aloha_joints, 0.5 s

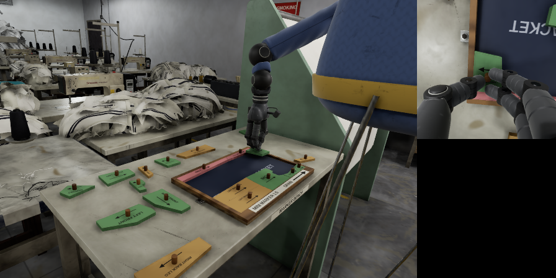R joints 78 63 -113 117 -64 -19 52, 526 -410 58, -4 -2 -100, 2 100 -2, 1, tips 0 -13 177, 15 13 178, -15 8 177. Torso joints 902. Base. Camera 47 505 427, 59 -73 -33, -76 -64 5
[1.369, 1.108, -1.974, 2.046, -1.125, -0.328, 0.903, 0.01, 0.000, -0.013, 0.177, 0.015, 0.013, 0.178, -0.015, 0.008, 0.177, 0.902, 0.000, 0.000, 0.000]

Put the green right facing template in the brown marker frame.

[1.350, 1.097, -1.977, 2.028, -1.110, -0.348, 0.894, 0.00, 0.000, -0.011, 0.175, 0.015, 0.008, 0.176, -0.015, 0.008, 0.177, 0.902, 0.000, 0.000, 0.000]
